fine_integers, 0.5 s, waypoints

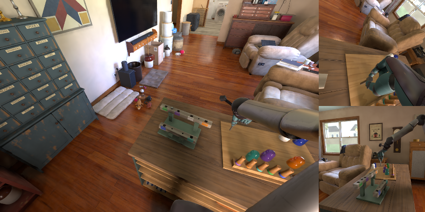R 609 -23 226, 0 0 -100, 84 -55 0, 2, tips 16 35 124, 16 60 126, 7 45 62, -10 43 56, -22 42 51. Base. Camera 18 187 796, 66 30 -69, 41 -91 0
60861,-2330,22650,-27621,-14910,-8,243,1621,3531,12396,1621,6005,12554,676,4543,6241,-1028,4345,5565,-2208,4222,5089,0,0,0

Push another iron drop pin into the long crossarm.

63135,11477,23280,-27922,-14367,21,21,1831,5145,11799,1866,4289,11937,673,4469,6318,-1040,4374,5536,-2168,4226,5105,0,-2,2
